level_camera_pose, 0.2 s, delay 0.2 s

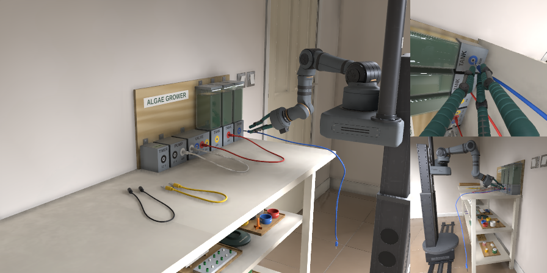R 238 487 2122, -73 44 52, 68 44 59, 16. Base. Camera 1414, 0 24 97, 100 1 0
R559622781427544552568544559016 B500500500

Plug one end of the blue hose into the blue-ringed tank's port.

R558622781427544552568544558000
